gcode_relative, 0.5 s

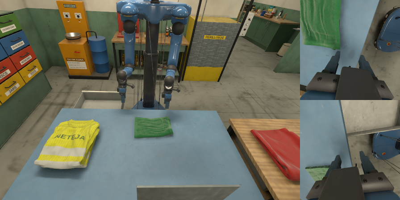R 497 -260 900, 12 -1 -99, -99 0 -12, 60. L 572 104 904, 13 1 -99, -99 0 -13, 60. Base. Camera 1436 -103 1690, -76 6 -65, 4 100 5

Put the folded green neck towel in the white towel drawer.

T1 G91 G1 X54.6 Y54.2 Z1.0 A0.5 B-0.5 C0.0 S59.7
T2 G91 G1 X26.3 Y-1.4 Z-2.1
